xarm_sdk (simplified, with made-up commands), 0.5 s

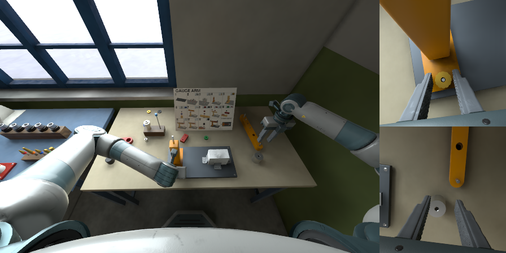R 532 -421 141, 0 0 -100, 2 -100 0, 46. L 400 76 40, 42 -2 -91, -4 -100 1, 38. Base. Head 0 50. Camera 132 -2 736, 64 0 -77, 0 -100 0
right.set_servo_cartesian([532.3, -421.2, 140.7, 179.9, 0.2, 1.1])
right.set_gripper_position(303)
left.set_servo_cartesian([399.6, 76.1, 39.6, 179.6, -24.6, -2.3])
left.set_gripper_position(250)
base.move(0.0, 0.0, 0.0)
head.move(0.0, 49.9)

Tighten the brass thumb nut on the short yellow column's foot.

right.set_servo_cartesian([532.3, -421.1, 140.7, 179.8, 0.2, 1.1])
left.set_servo_cartesian([399.3, 74.2, 39.8, 179.9, -25.2, 66.2])
